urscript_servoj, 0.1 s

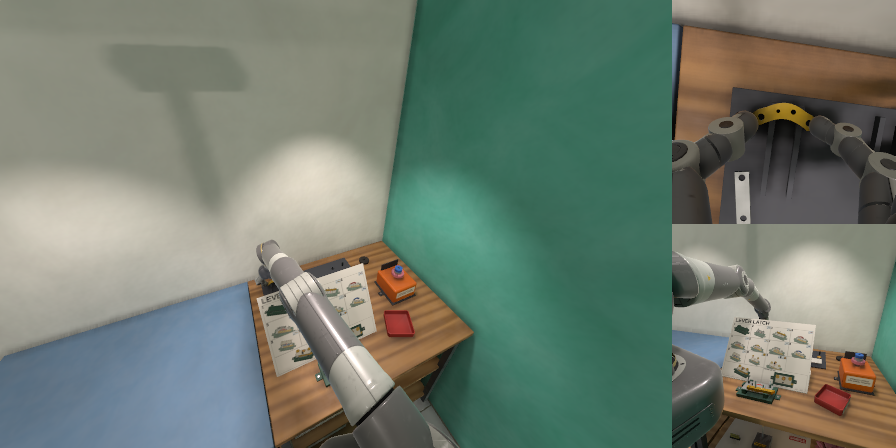R joints -27 81 -11 35 -2 53 75, 844 342 42, 32 12 -94, 36 -93 0, 47, tips 0 -36 176, 30 123 158, 0 34 178, -30 123 158. Torso joints 820. Base. Camera 28 143 908, 82 -13 -56, -15 -99 0
servoj([-0.4743, 1.4053, -0.1895, 0.6065, -0.0347, 0.9236, 1.3098])
rq_move(177)
set_thumb([0.000, -0.036, 0.176])
set_index([0.030, 0.123, 0.158])
set_middle([0.000, 0.034, 0.178])
set_ring([-0.030, 0.123, 0.158])
set_torso([0.820])
set_base([0.000, 0.000, 0.0000])

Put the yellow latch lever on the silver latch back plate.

servoj([-0.4749, 1.3993, -0.1898, 0.6111, -0.0351, 0.9253, 1.3089])
rq_move(202)
set_thumb([0.000, -0.026, 0.173])
set_index([0.030, 0.116, 0.164])
set_middle([0.000, 0.018, 0.173])
set_ring([-0.030, 0.115, 0.165])
set_base([0.000, 0.000, -0.0003])
